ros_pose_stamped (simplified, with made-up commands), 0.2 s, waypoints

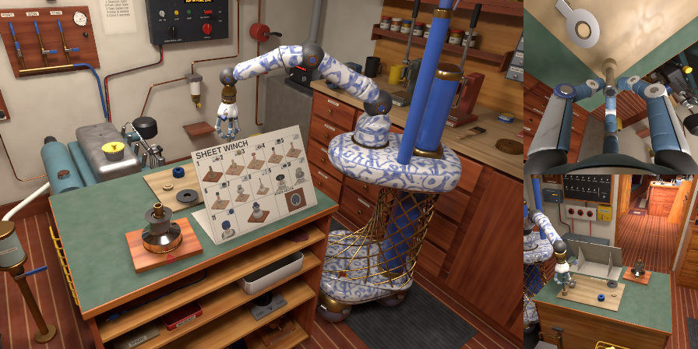R 661 135 121, 2 0 -100, 90 -43 2, 22, tips 0 -19 147, 17 10 147, -17 10 147. Base. Camera 249 1475 793, 16 -83 -53, -98 -21 3
pose: {position: {x: 0.6611, y: 0.1349, z: 0.1215}, orientation: {x: 0.845, y: 0.535, z: 0.007, w: 0.005}}
gripper: {position: 0.0225}
thumb: {thumb_x: 0.0000, thumb_y: -0.0189, thumb_z: 0.1467}
index: {index_x: 0.0171, index_y: 0.0099, index_z: 0.1466}
middle: {middle_x: -0.0166, middle_y: 0.0095, middle_z: 0.1467}
base: {forward: 0.0000, left: 0.0000, turn_left: 0.000}

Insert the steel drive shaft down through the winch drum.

pose: {position: {x: 0.6612, y: 0.1349, z: 0.1215}, orientation: {x: 0.845, y: 0.535, z: 0.007, w: 0.005}}
gripper: {position: 0.0052}
thumb: {thumb_x: 0.0000, thumb_y: -0.0179, thumb_z: 0.1467}
index: {index_x: 0.0140, index_y: 0.0075, index_z: 0.1466}
middle: {middle_x: -0.0146, middle_y: 0.0085, middle_z: 0.1467}
base: {forward: 0.0001, left: -0.0001, turn_left: 0.000}
